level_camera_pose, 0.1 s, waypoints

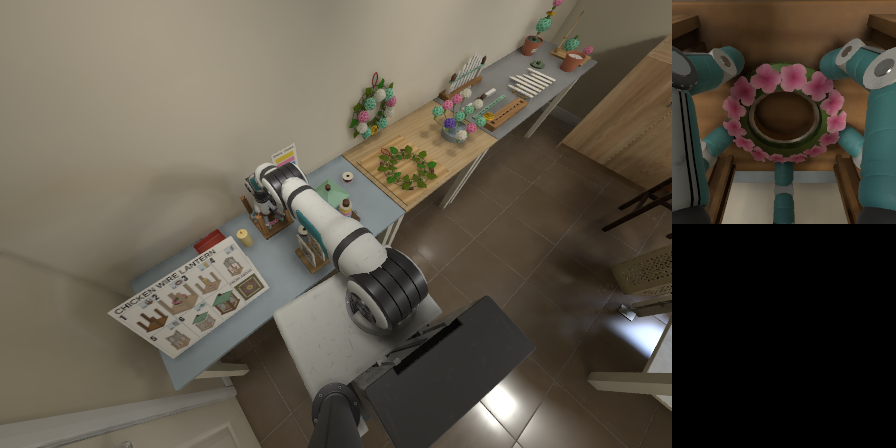R -317 1031 640, 0 100 0, -97 0 25, 96, tips 0 -58 147, 51 -17 146, 33 45 146, -33 45 147, -50 -17 146. Base. Camera 1066, 0 86 50, 100 0 0
R421758410500600500403500525096t500500500i500500500m500500500r500500500l500500500 B500500500

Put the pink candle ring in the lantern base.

R421755410500600500403500524097 B501499500
